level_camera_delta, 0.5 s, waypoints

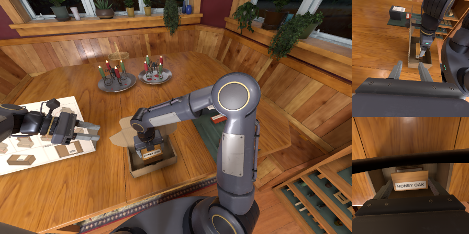R -116 568 318, 1 100 0, 94 -1 35, 95. L -314 416 315, 72 64 27, 36 0 -93, 44. Base. Head -17 46. Camera 1420, 0 72 69, 100 0 0

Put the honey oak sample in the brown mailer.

R499543500500500501513 L500500500500500500500 B500500500 E501500
